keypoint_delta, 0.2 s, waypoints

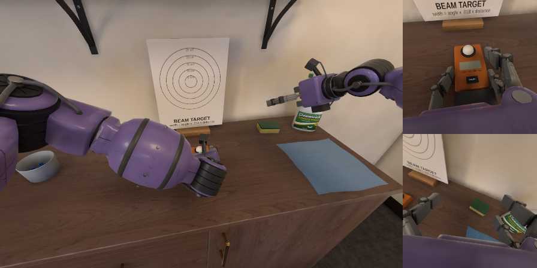R 299 255 574, -33 56 76, 92 0 40, 128. L 1 430 446, -5 58 81, 97 -17 18, 78. Camera 1317, 0 58 82, 100 0 0

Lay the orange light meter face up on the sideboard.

R500500500 L500501499525495505475505495
